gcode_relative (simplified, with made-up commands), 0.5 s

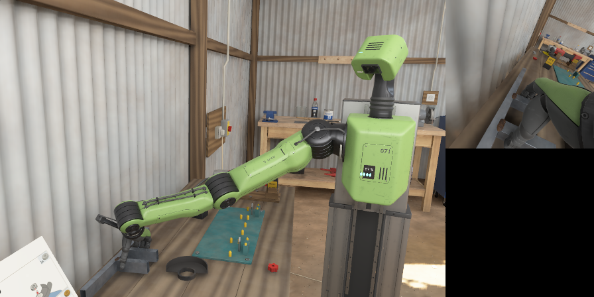R 348 -683 833, 1 -21 -98, -99 -16 3, 82, tips 16 -4 125, 21 93 126, 4 94 125, -13 94 121. Base. Camera 1194 -46 1405, -91 -36 -21, -37 93 2

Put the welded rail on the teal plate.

G91 G1 X33.6 Y13.1 Z42.6 A-4.7 B-0.6 C11.4 S67.1
M100 (thumb) -0.2 -1.0 0.4
M100 (ring) -0.1 -1.1 0.8
